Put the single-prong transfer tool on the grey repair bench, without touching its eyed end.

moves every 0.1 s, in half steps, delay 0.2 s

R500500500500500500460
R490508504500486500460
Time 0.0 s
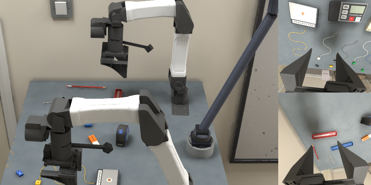C535 R490748634500600499497499400075 L458754494500600501497501400075

R476520512500464500460
R464538515497436501464
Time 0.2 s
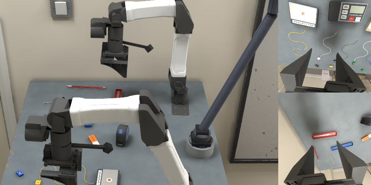C535 R490748634500600499497499400060 L458754494500600501497501400075

R454560518496408500500
R449576518494386500500
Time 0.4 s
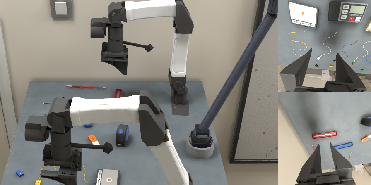C535 R490748635500600499501499400020 L458754494500600501497501400075

R453586520494372500500
R459586516495362502500
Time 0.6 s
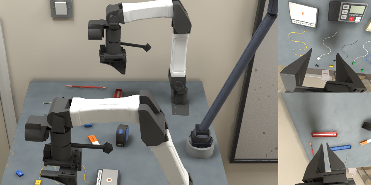C535 R488751636501600499517499401013 L458754494500600501497501400075

R462582513494358509500
R466580510494356510500
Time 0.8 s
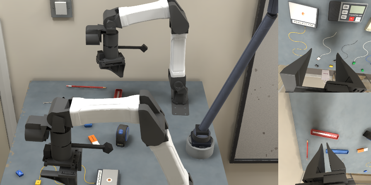C535 R486756638503600498540497408013 L458754494500600501497501400075

R467582506494354510500
R471578503494360510500
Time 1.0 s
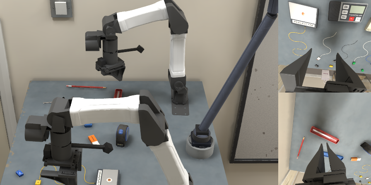C535 R484761639503600498563496423013 L458754494500600501497501400075

R472568499493370512500
R475560498492394510500
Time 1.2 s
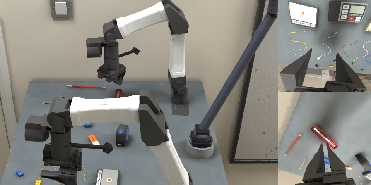C535 R484767640505600498582495444013 L458754494500600501497501400075

R480552496494424504500
R483542495495450502500
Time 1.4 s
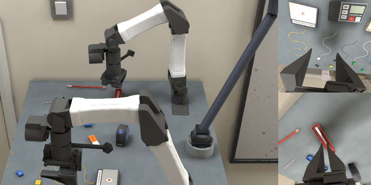C535 R484772640506600498594494467013 L458754494500600501497501400075

hold
hold
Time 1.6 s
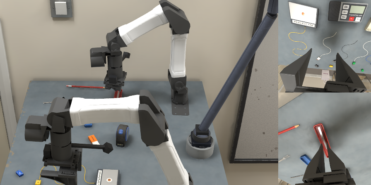C535 R483775640506600498598494484013 L458754494500600501497501400075

hold
hold
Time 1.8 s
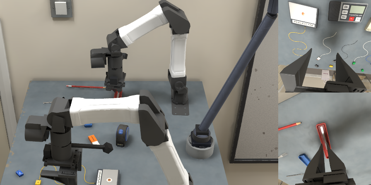C535 R482776640505600498599495490013 L458754494500600501497501400075

R505522493
R509528495498496495500
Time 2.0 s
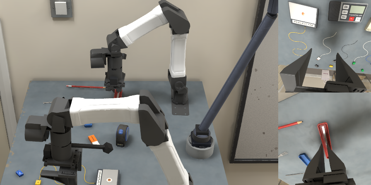C535 R481777640504600498600496492013 L458754494500600501497501400075

R511534494
R511538494498496495500
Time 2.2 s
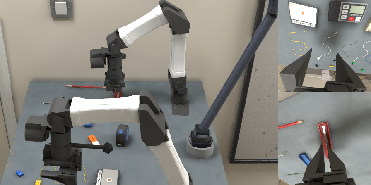C535 R481777640504600498600496492013 L458754494500600501497501400075

R507540492
R503538493
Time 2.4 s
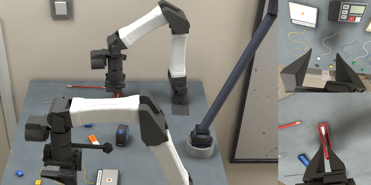C535 R482778640505600498600495492013 L458754494500600501497501400075

R501538492
R501536492
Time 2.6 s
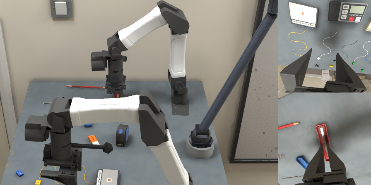C535 R483780640505600498600494492013 L458754494500600501497501400075

R500534494
R503532493
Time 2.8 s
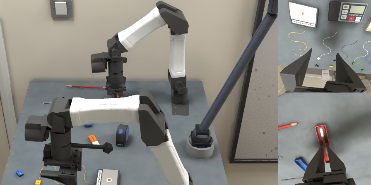C535 R483782640506600498600494493013 L458754494500600501497501400075

R502528494
hold
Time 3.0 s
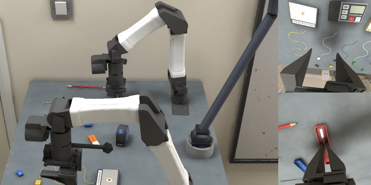C535 R483783640505600498600494493013 L458754494500600501497501400075

hold
hold
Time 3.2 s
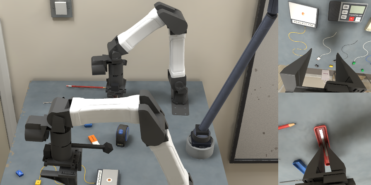C535 R483784640505600498600495493013 L458754494500600501497501400075

R502516494499496497487
hold
hold
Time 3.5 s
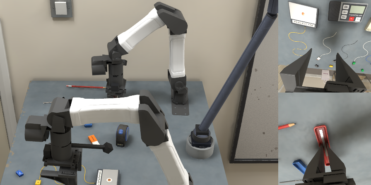C535 R483784640505600498600495493013 L458754494500600501497501400075

hold
R503504493498496499500
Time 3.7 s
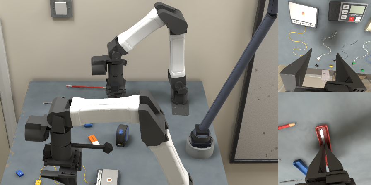C535 R483784640505600498600495493006 L458754494500600501497501400075

R499480491497496501500
R502460490497498501500
R506446485497500501500
R518438477497502501500
R533442466497502501500
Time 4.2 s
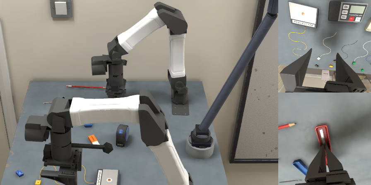C535 R483784640506600498600494493006 L458754494500600501497501400075

R543456463496504498500
R542472470
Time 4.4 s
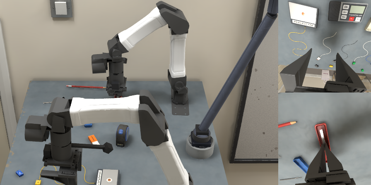C535 R483780639505600498600495494006 L458754494500600501497501400075

hold
hold
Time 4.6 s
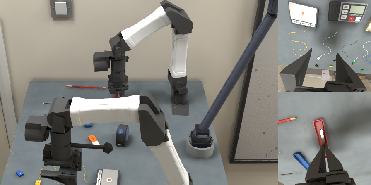C535 R485777637504600498600496494006 L458754494500600501497501400075

R519496497500504496500
hold
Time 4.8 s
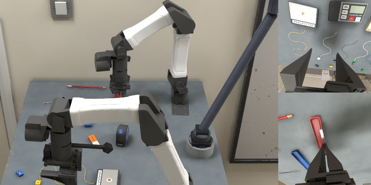C535 R487776635505600497600495494006 L458754494500600501497501400075

hold
R525496482
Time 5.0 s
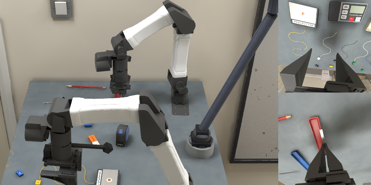C535 R487776635506600497600494493006 L458754494500600501497501400075

R535496467
R545500447499500502500
R552504435498502504500
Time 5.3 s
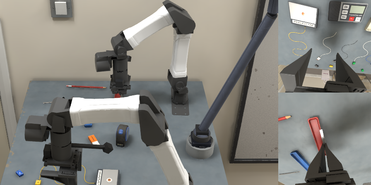C535 R488776635506600497600494493006 L458754494500600501497501400075

R556518430496504505500
R553532433
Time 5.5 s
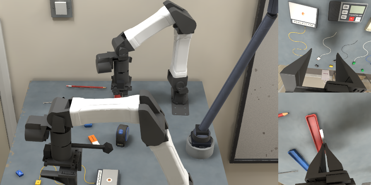C535 R489776633506600497600494494006 L458754494500600501497501400075

R543546448497510501500
R530552463498510499500
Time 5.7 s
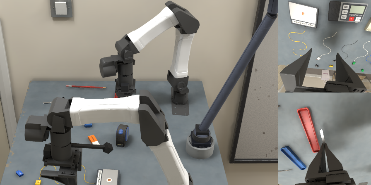C535 R493776628506600498600494496006 L458754494500600501497501400075

R516550476498510499500
R508544486
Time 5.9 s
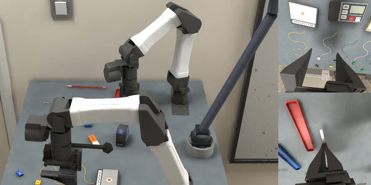C535 R497779624506600498600494497006 L458754494500600501497501400075

R506540491499506497500
R504532495
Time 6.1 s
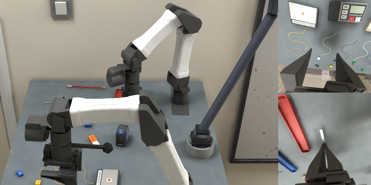C535 R499781623506600498600494495006 L458754494500600501497501400075

R504524495
hold
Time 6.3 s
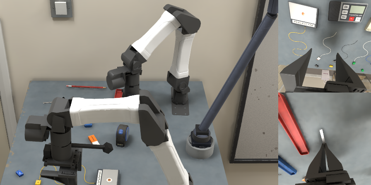C535 R499784622506600498600494493006 L458754494500600501497501400075

hold
R504516495498502499516
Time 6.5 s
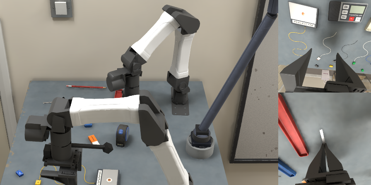C535 R499785622507600498600493493006 L458754494500600501497501400075

hold
hold
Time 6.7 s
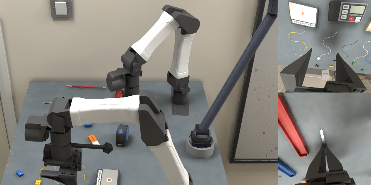C535 R499785622506600498600493493006 L458754494500600501497501400075

hold
R495500496499500502500
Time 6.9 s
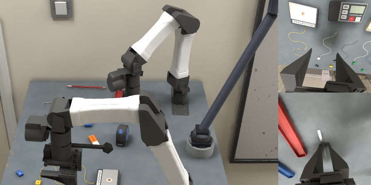C535 R500785622508600498599492492022 L458754494500600501497501400075

R498468499
R500430500500500500510
R504388502
R498358499498500504519
R495350496497500507500
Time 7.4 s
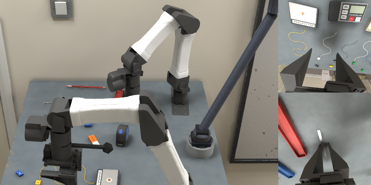C535 R501784622509600498599491492026 L458754494500600501497501400075

R502376501498500504500
R513416505
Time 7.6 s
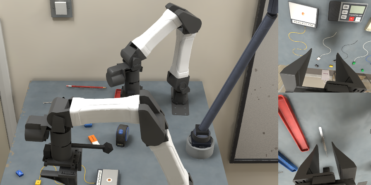C535 R499776622507600497599493492045 L458754494500600501497501400075

hold
hold
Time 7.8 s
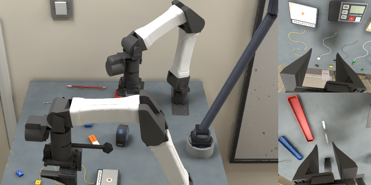C535 R497767620503600495600497493045 L458754494500600501497501400075

hold
hold
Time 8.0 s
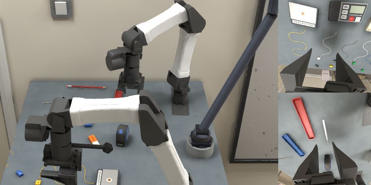C535 R497763621503600495600496493045 L458754494500600501497501400075

hold
hold
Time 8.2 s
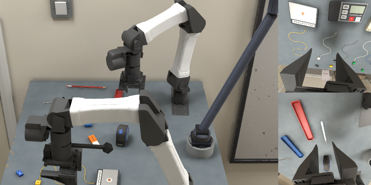C535 R499762622506600496600494492045 L458754494500600501497501400075

hold
hold
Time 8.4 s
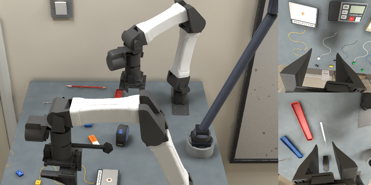C535 R499762622507600497599493492045 L458754494500600501497501400075

hold
hold
